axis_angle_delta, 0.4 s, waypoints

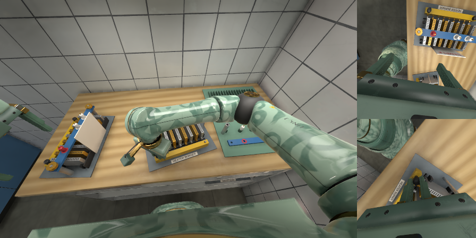R 329 58 70, 0 0 -100, 52 85 0, 17. L 301 343 248, 1 0 -100, 98 -18 1, 110. Base. Camera 152 -7 517, 61 -6 -79, -10 -100 0

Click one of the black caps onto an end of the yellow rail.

right position: 0.0 -0.1 -0.5; rotation: 0.50 -0.76 -0.42 0.1; gripper: 0.0
base: 0.0 0.0 0.0
